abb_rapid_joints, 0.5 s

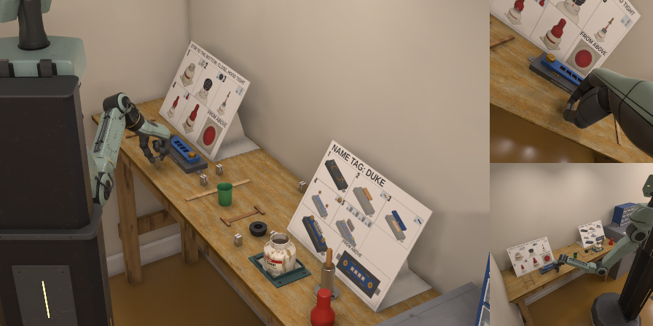R joints 7 24 89 -30 -90 50, 678 -164 41, 0 0 -100, 45 -89 0, 3, tips 19 41 148, 22 72 150, 8 52 78, -13 50 70. Torso joints 595. Base. Camera -1559 -460 1366, 86 0 -52, 0 -100 0
MoveAbsJ [6.8,23.9,88.9,-30.2,-90.1,50.4], vmax, fine, tool0;
g_MoveTo 2.6;
Set_thumb [19.2,40.7,148.0];
Set_index [21.7,72.3,149.7];
Set_middle [8.3,52.4,77.7];
Set_ring [-13.4,49.6,69.8];
Set_torso [595.2];
Set_base [0.0,0.0,0.0];

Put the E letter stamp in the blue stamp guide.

MoveAbsJ [10.7,30.5,90.5,-27.9,-94.9,41.6], vmax, fine, tool0;
g_MoveTo 0.0;
Set_thumb [21.3,54.3,143.5];
Set_index [23.1,59.9,145.0];
Set_middle [8.3,54.4,76.1];
Set_ring [-13.4,50.7,67.4];
